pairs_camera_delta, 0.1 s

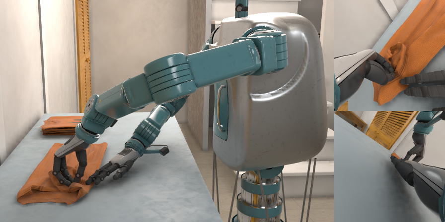R -148 238 1263, -17 98 -14, -60 -21 -77, 30, tips 55 104 74, 27 144 96, 5 154 102. L -253 189 1178, 8 98 20, 98 -4 -17, 1, tips 16 -41 122, 20 -56 123, 4 -60 123. Base. Camera 1247, 1 -98 -22

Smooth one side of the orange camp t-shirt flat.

R: position x=+0 y=+4 z=+1 rotation rx=+0.0 ry=+0.1 rz=+0.0 grip=-1 thumb thumb_x=+0 thumb_y=+0 thumb_z=+0 index index_x=+0 index_y=+0 index_z=+0 middle middle_x=+0 middle_y=+0 middle_z=+0 | L: position x=+0 y=+2 z=+0 grip=-1 thumb thumb_x=+0 thumb_y=-4 thumb_z=-1 index index_x=+0 index_y=+2 index_z=-1 middle middle_x=+0 middle_y=+1 middle_z=+0
